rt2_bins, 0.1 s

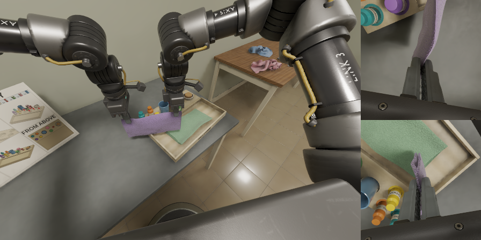R 492 -70 181, 0 0 -100, -100 1 0, 4. L 493 126 180, 0 0 -100, -100 2 0, 4. Base. Head -11 49. Camera 127 -15 554, 65 -13 -75, -20 -98 0

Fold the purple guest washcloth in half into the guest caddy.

0 132 121 128 128 128 136 255 126 121 128 129 128 135 255 128 128 128 128 128
